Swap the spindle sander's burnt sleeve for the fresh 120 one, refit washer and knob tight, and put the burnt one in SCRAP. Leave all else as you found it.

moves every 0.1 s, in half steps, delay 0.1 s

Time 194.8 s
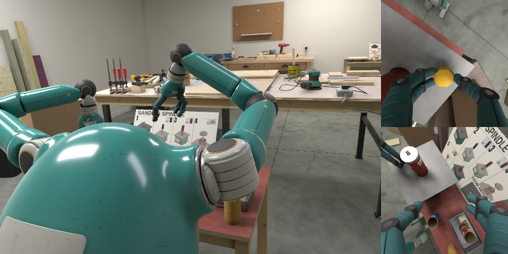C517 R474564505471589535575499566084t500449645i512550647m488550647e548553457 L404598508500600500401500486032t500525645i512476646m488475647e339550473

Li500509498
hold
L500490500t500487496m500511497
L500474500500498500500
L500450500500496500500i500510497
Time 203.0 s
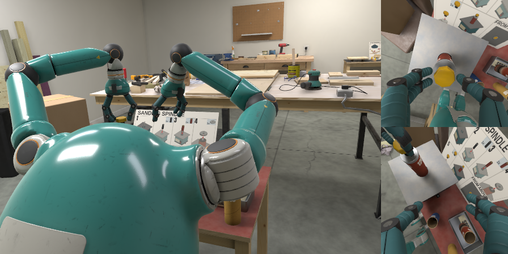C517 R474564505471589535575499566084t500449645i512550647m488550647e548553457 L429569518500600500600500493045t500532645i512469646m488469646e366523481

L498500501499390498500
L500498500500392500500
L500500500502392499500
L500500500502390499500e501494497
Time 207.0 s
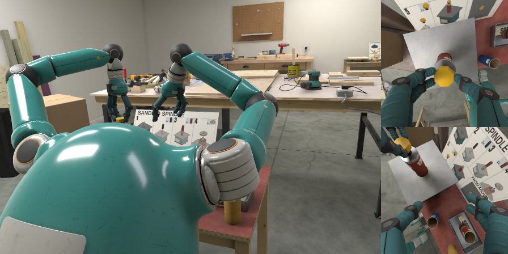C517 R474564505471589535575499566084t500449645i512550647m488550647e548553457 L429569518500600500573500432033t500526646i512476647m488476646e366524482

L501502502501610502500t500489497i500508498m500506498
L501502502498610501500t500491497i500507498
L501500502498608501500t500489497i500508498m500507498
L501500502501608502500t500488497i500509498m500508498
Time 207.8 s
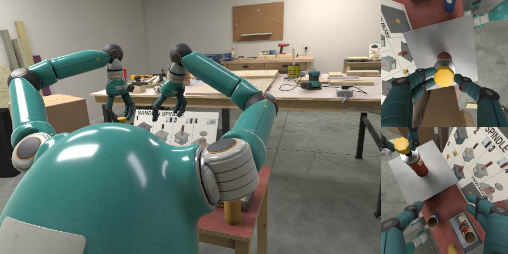C517 R474564505471589535575499566084t500449645i512550647m488550647e548553457 L429569518500600500433500426032t500526645i512476646m488476646e366528484

L502500499500508500500t500502500i500498500m500497500
Lt500503500i500496500m500496500
Lt500504500i500495500m500495500
L500500500500500500500t500504500i500495500
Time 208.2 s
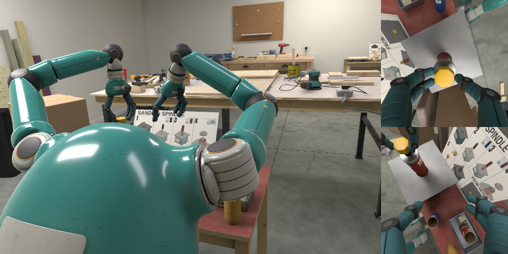C517 R474564505471589535575499566084t500449645i512550647m488550647e548553457 L429569518500600500424500434037t500528645i512474646m488474646e366528484

Lm500497500
L500500500500496500500t500501500
L500500500500470500500
L500500500500438500500
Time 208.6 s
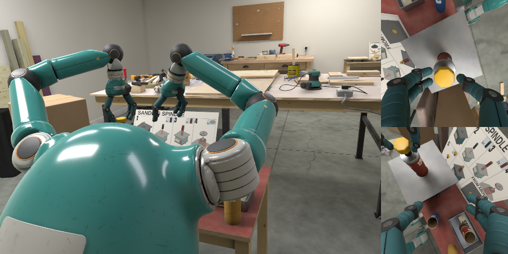C517 R474564505471589535575499566084t500449645i512550647m488550647e548553457 L429569518500600500425500434045t500532645i512469646m488470646e366528484

L500500500500416500500
L500500500502402499500
L500500500501396497500e499498498
L500500500501396497500
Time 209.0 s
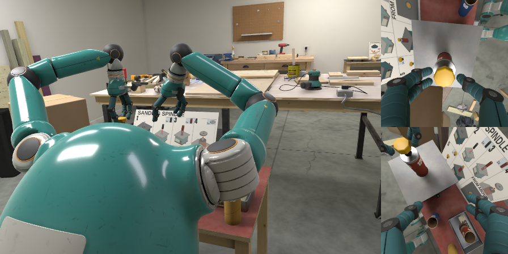C517 R474564505471589535575499566084t500449645i512550647m488550647e548553457 L429569518500600500475500403046t500532645i512469646m488469646e366526483

L498502501500396500500
L500500500500394500500
L500500500502394499500
L500500500502396499500e499498498
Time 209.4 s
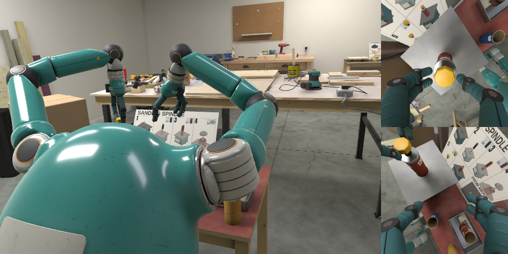C517 R474564505471589535575499566084t500449645i512550647m488550647e548553457 L429569518500600500551500414046t500532645i512469646m488469646e366525482

L500500500501394497500
L500500500499394498500
L500500500500396500500
L500500500502396499500
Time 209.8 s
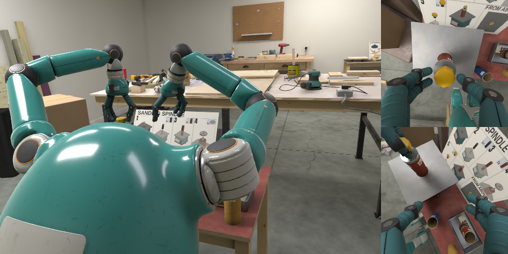C517 R474564505471589535575499566084t500449645i512550647m488550647e548553457 L429569518500600500594500467046t500532645i512469646m488469646e366524481

L500500500502394499500e499496496
L500500500499394498500
L500500500499396498500
L500500500502396499500
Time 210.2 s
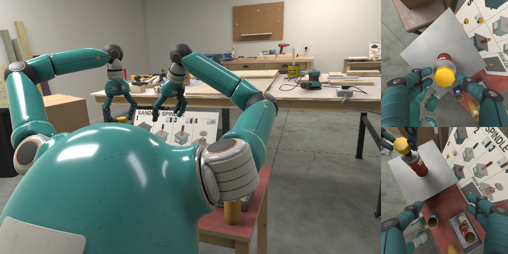C517 R474564505471589535575499566084t500449645i512550647m488550647e548553457 L429569518500600500585500553046t500532645i512469646m488469646e366522480

L500500500502394499500e502494496
L500500500500396500500
L500500500499396498500
L500498500502394499500
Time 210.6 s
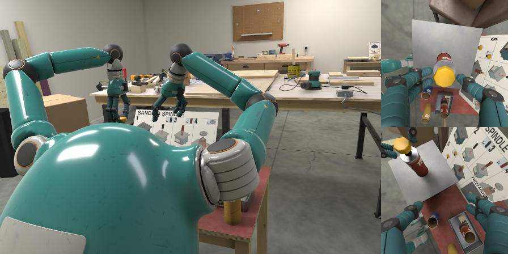C517 R474564505471589535575499566084t500449645i512550647m488550647e548553457 L429569518500600500523500597046t500532645i512469646m488469646e367520479

L500498500500396500500e503492493
L500500500499396498500
L500502500502394499500
L500500500502394499500t500496500i500504500m500503500
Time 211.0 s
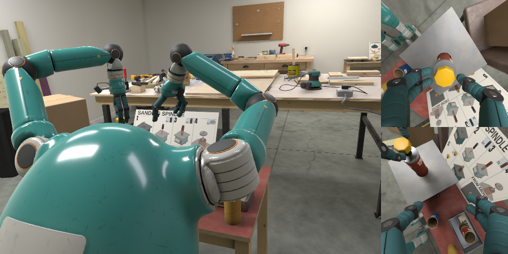C517 R474564505471589535575499566084t500449645i512550647m488550647e548553457 L429569518500600500447500585046t500532645i512469646m488469646e368518477

L500498500499396498500t500495500i500505500m500504500e504488492
L498500501499398498500t500495500
L498502501500412500500t500495500i500505500m500504500
L500500500500430500500t500495500i500505500m500504500
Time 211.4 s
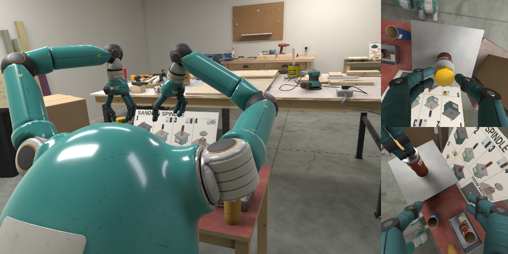C517 R474564505471589535575499566084t500449645i512550647m488550647e548553457 L429569518500600500405500531039t500529645i512472646m488472646e369515475

L502498499502458499500t500499500i500500501m500504500
L500500500502482499500i500499500m500504501
L500500500500502500500t500494498i500503499m500502500
L500500500498520501500t500490497i500507498m500504499
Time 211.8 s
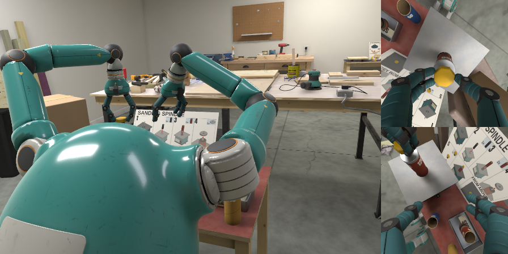C517 R474564505471589535575499566084t500449645i512550647m488550647e548553457 L429569518500600500401500487036t500527646i512474647m488475647e370513473

L500500500498550501500t500489497m500505498e495512511
L500500500500576500500i500507498
L500500500500594500500m500505498
L502500499501604502500
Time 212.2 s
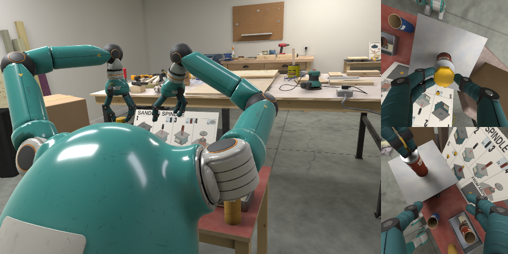C517 R474564505471589535575499566084t500449645i512550647m488550647e548553457 L429569518500600500402500521033t500525645i512475647m488475646e369515475

L502500499499608503500
L502500499499610503500e496516512
L501500497498610501500t500490497m500506498
L499500498498608501500t500488497i500508499m500507499
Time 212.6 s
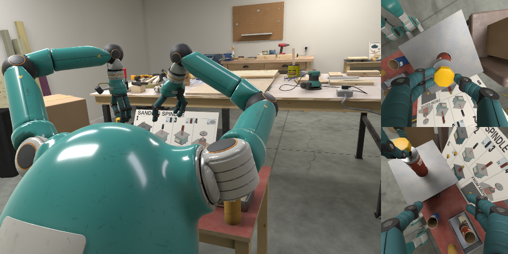C517 R474564505471589535575499566084t500449645i512550647m488550647e548553457 L429569518500600500439500579033t500525645i512475646m488475646e368518477

L499500498500608500500t500487496i500509498m500508498
L501500497500610500500
L499500498499610503500e497514509
L499500498499608503500
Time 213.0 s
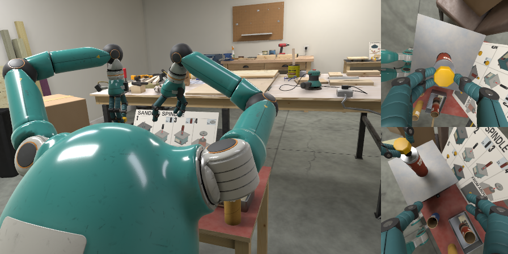C517 R474564505471589535575499566084t500449645i512550647m488550647e548553457 L430569518500600500527500596033t500525645i512476647m488476646e367520479

L499500498498608501500
L499500498498610501500
L499500498501610502500
L499500498501610502500
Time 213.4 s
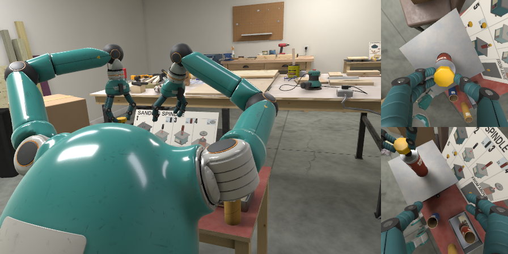C517 R474564505471589535575499566084t500449645i512550647m488550647e548553457 L430569518500600500589500546033t500525645i512476647m488476646e367522480

L497500499498610501500e500512510
L498500501498608501500
L498500501500608500500
L498500501501608502500
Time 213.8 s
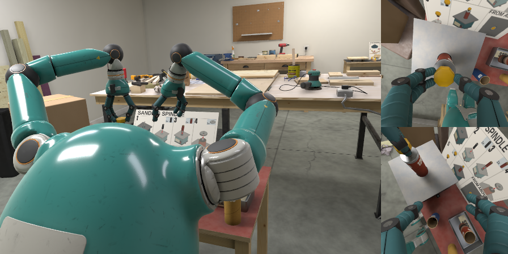C517 R474564505471589535575499566084t500449645i512550647m488550647e548553457 L430569518500600500594500466032t500525645i512476647m488476646e366524482

L498500501499610503500
L500502500499610503500e500510507
L500500500500610500500
L499500503500610500500
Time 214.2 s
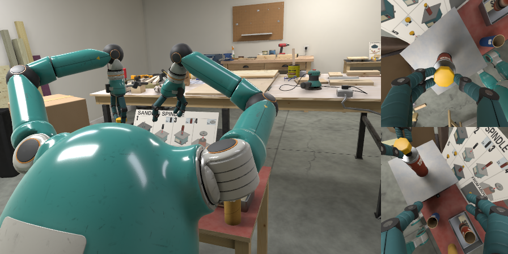C517 R474564505471589535575499566084t500449645i512550647m488550647e548553457 L429569518500600500548500413032t500525645i512476647m488476646e366526482

L501500502501608502500
L501500502501608502500
L501500502498600501500e500510507
L501500502498586501500t500491497i500507498m500506498
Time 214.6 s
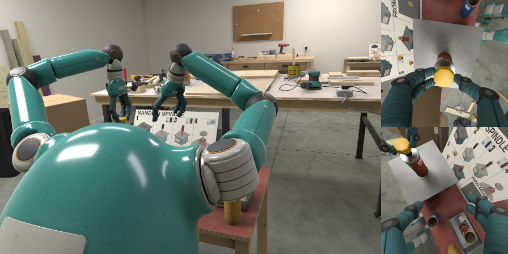C517 R474564505471589535575499566084t500449645i512550647m488550647e548553457 L429570518500600500459500409032t500525645i512476647m488476646e366527483

L501500502500556500500t500497499i500502499m500502499
L503500501502526499500t500501500i500499500m500499500
L503500501500508500500t500502500i500498500m500497500
Lt500503500i500496500m500496500
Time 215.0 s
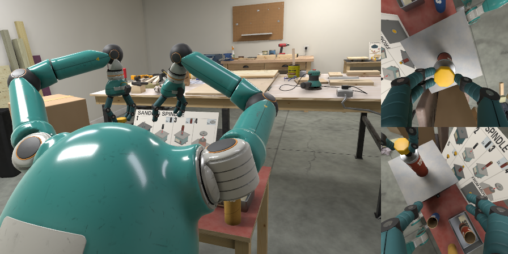C517 R474564505471589535575499566084t500449645i512550647m488550647e548553457 L429570518500600500425500434034t500526645i512475646m488476646e366528484

Lt500503500i500495500m500495500
Lt500504500i500495500
L500500500500496500500
L499500498502470499500
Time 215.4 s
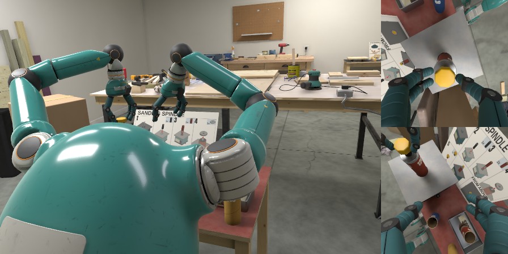C517 R474564505471589535575499566084t500449645i512550647m488550647e548553457 L430570518500600500424500436043t500530646i512471647m488471646e366528484

L500500500502438499500
L500500500500416500500
L500500500500402500500m500499501e502498499
L500500500500396500500
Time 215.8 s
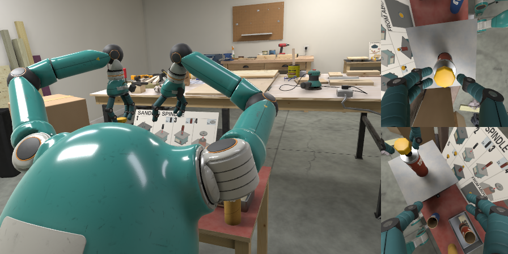C517 R474564505471589535575499566084t500449645i512550647m488550647e548553457 L429570518500600500447500415046t500532645i512469647m488470646e366527483

L500500500501394497500
L500500500501396497500
L497500499500396500500
L500500500500394500500e502496499
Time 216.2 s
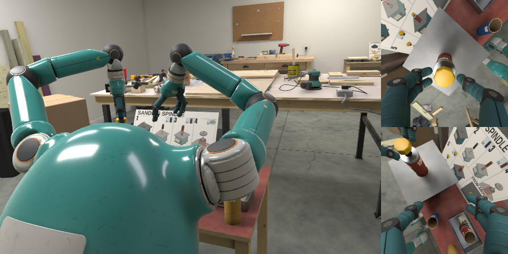C517 R474564505471589535575499566084t500449645i512550647m488550647e548553457 L429570518500600500532500405046t500532645i512469647m488469647e366526482

L500500500502394499500
L500500500502394499500
L500500500501394497500
L500500500499396498500
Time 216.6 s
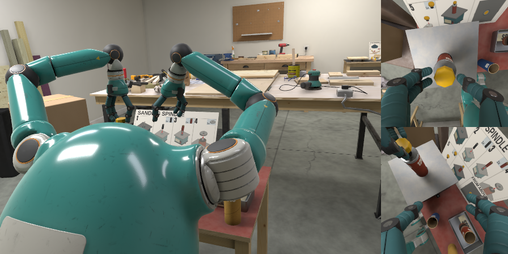C517 R474564505471589535575499566084t500449645i512550647m488550647e548553457 L429570518500600500585500448046t500532645i512469647m488469647e366524482

L500500500500396500500e502498499
L500500500502396499500
L500500500502394499500
L500498500500394500500
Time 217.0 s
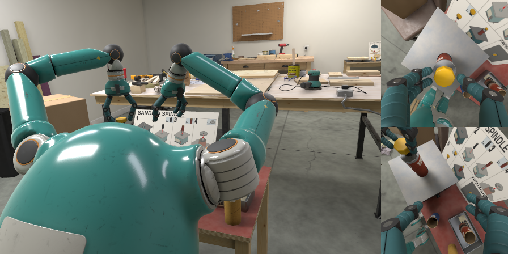C517 R474564505471589535575499566084t500449645i512550647m488550647e548553457 L429570518500600500594500534046t500532645i512469647m488469647e366523481

L500500500499394498500
L500500500501394497500
L500500500502396499500e502494496
L500500500500396500500
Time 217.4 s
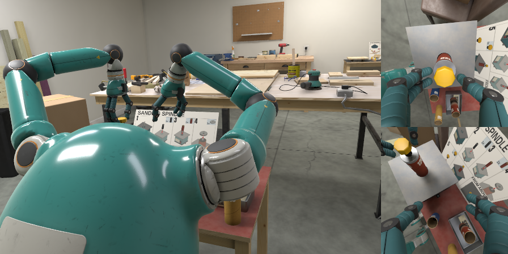C517 R474564505471589535575499566084t500449645i512550647m488550647e548553457 L429570518500600500541500591046t500532645i512469647m488469647e367520479

L500500500500394500500
L500498500502394499500
L500500500501396497500e501492494
L500500500499396498500
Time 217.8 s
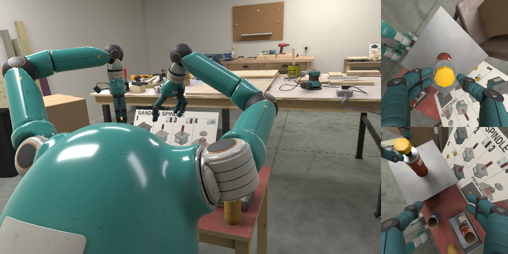C517 R474564505471589535575499566084t500449645i512550647m488550647e548553457 L429569518500600500464500593046t500532645i512469647m488469647e368518477

L498500501500394500500t500496500i500504500m500505500
L500500500502394499500t500495500i500505500m500506500e504490492
L500500500502398499500t500495500
L498500501499414498500t500495500i500505500m500506500
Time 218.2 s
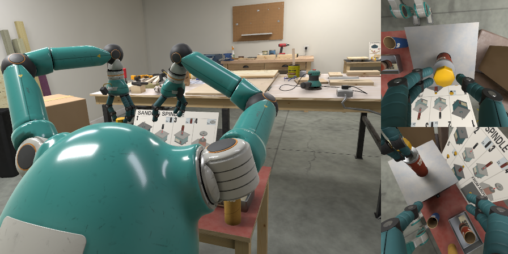C517 R474564505471589535575499566084t500449645i512550647m488550647e548553457 L430570518500600500408500539041t500530646i512471647m488472647e368516476

L500498500499432498500t500495500i500505500m500506500
L500500500500456500500t500499500i500505500m500501500
L500500500500480500500t500497499i500501500m500503499
L500502500500502500500t500492497i500504498m500506497
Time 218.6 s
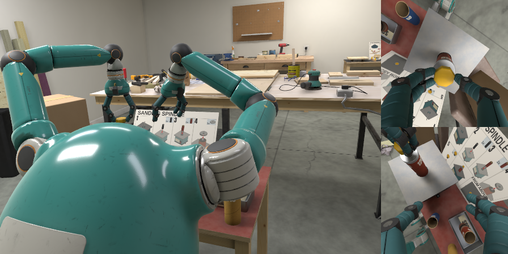C517 R474564505471589535575499566084t500449645i512550647m488550647e548553457 L429569518500600500401500489035t500527646i512475647m488475647e370514474

L500502500500520500500t500490497i500505498m500508497
L500500500500550500500m500507498
L500500500500576500500i500506499e493516512
L500500500501594502500
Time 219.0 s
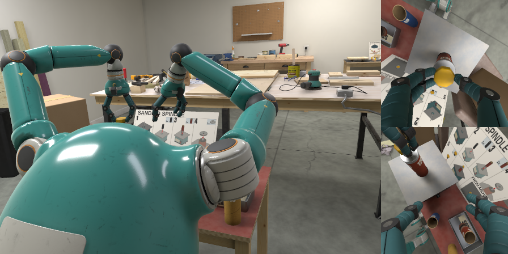C517 R474564505471589535575499566084t500449645i512550647m488550647e548553457 L429570518500600500400500505033t500526645i512476646m488476646e369514474

L500500500501604502500t500491498
L500500500498608501500t500490497m500508498
L502500499498610501500e496514512
L502500499501608502500i500506498
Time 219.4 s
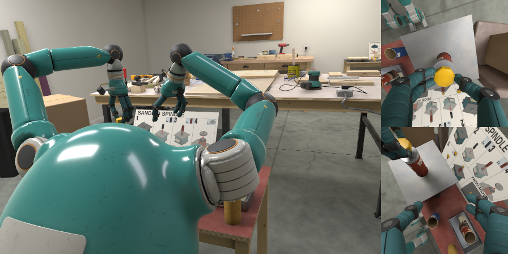C517 R474564505471589535575499566084t500449645i512550647m488550647e548553457 L429570518500600500431500572033t500526645i512476646m488476646e368517477

L500500500501610502500t500489497i500507498m500508498
L500500500498610501500t500488497m500509498
L500500500498610501500e497514509
L500500500501610502500i500508498
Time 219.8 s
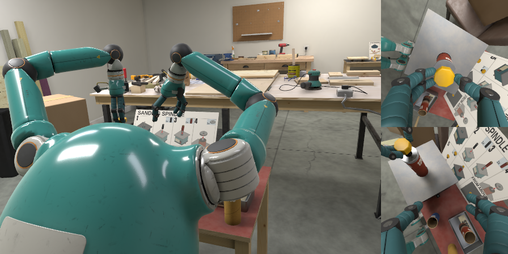C517 R474564505471589535575499566084t500449645i512550647m488550647e548553457 L429570518500600500496500600033t500526645i512476646m488476646e367520478

L499500498501608502500t500488496
L499500498498608501500m500510497
L500500500498610501500
L500500500501610502500e497512509
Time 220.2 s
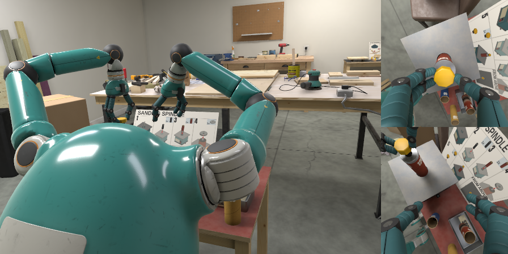C517 R474564505471589535575499566084t500449645i512550647m488550647e548553457 L429570518500600500577500563032t500526645i512476646m488476647e367522480

L499500498501608502500
L500500500498610501500
L500500500498610501500
L500500500500608500500
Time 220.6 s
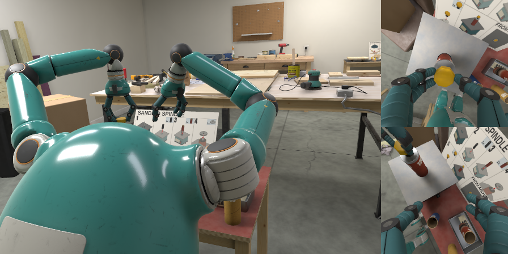C517 R474564505471589535575499566084t500449645i512550647m488550647e548553457 L430570518500600500599500486032t500526645i512476646m488476646e366524481

L500500500501610502500e497512507
L500500500501610502500
L500500500498608501500
L500500500498610501500
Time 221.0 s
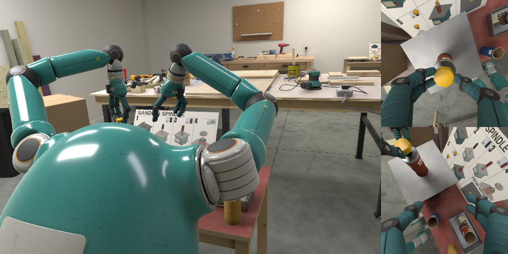C517 R474564505471589535575499566084t500449645i512550647m488550647e548553457 L429570518500600500557500418032t500526645i512476646m488476646e366526482

L500500500501610502500
L500500500501610502500e499510506
L501500502498608501500
L501500502498600501500
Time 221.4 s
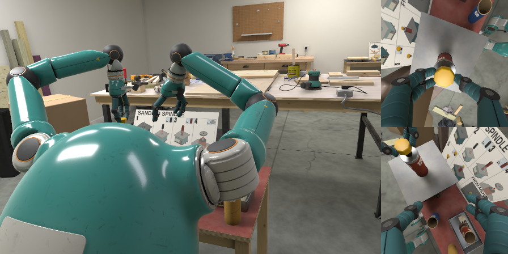C517 R474564505471589535575499566084t500449645i512550647m488550647e548553457 L429570518500600500489500401032t500526645i512476646m488476646e366527483

L501500502500588500500t500491497i500506498m500507498
L501500502500558500500t500497499i500502499m500502499
L503500501500526500500t500501500i500499500m500499500
L502500499t500502500i500497500m500497500
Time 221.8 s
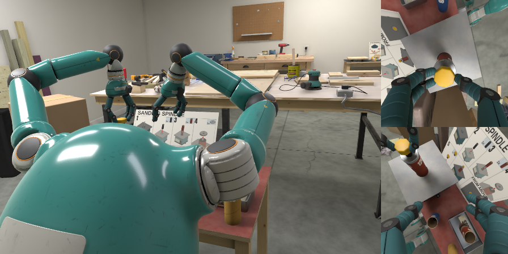C517 R474564505471589535575499566084t500449645i512550647m488550647e548553457 L429570518500600500426500433033t500527645i512476646m488476646e366528484

Lt500502500i500496500m500496500
L500500500500500500500t500503500i500495500m500495500
Lt500504500i500495500m500495500
L500502500500496500500t500503500
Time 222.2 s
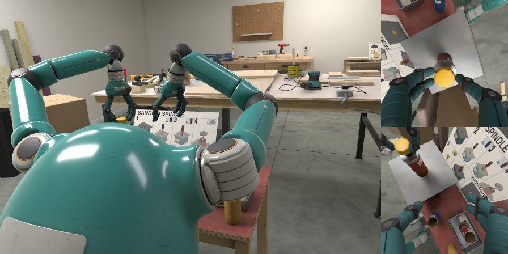C517 R474564505471589535575499566084t500449645i512550647m488550647e548553457 L430570518500600500424500435039t500529645i512473646m488473646e366528484

L500502500500468500500t500501500
L500500500500438500500
L500498500502414499500e500500500
L500500500502398499500
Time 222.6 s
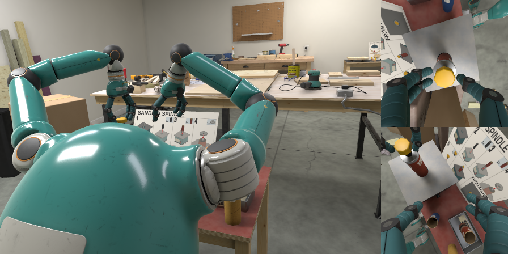C517 R474564505471589535575499566084t500449645i512550647m488550647e548553457 L429570518500600500441500419045t500532645i512469646m488469646e366527483

L498500501499392498500
L500498500499392498500
L500500500502392499500
L500500500502392499500e499498498
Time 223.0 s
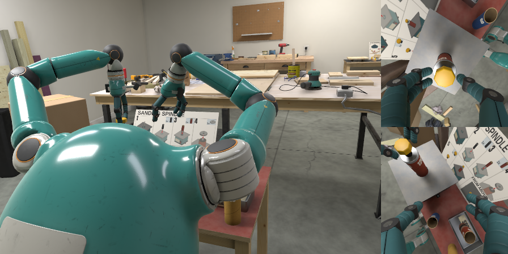C517 R474564505471589535575499566084t500449645i512550647m488550647e548553457 L429570518500600499515499401045t500532645i512469646m488469646e366526483

L500500500500392500500
L500502500500392500500
L500500500502392499500
L499500498501392497500
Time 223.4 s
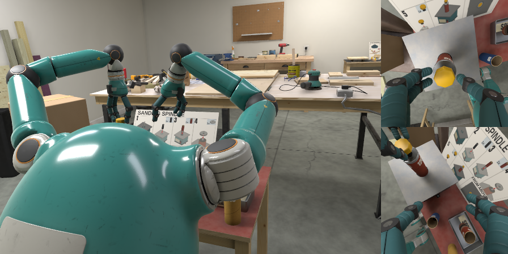C517 R474564505471589535575499566084t500449645i512550647m488550647e548553457 L429570518500600500583500444045t500532645i512469646m488469646e366525482

L499500498501392497500e499498498
L500500500500392500500
L498500501500392500500
L500498500502392499500
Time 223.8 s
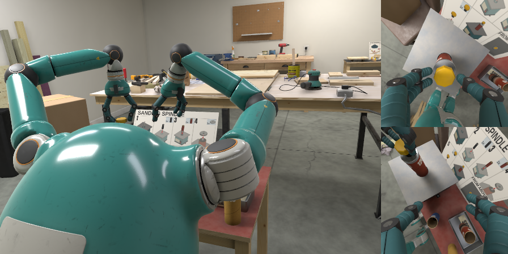C517 R474564505471589535575499566084t500449645i512550647m488550647e548553457 L429570518500600500599500512045t500532645i512469646m488469646e366523481

L500500500502392499500
L500500500499392498500e502494496
L500500500499392498500
L500500500500392500500
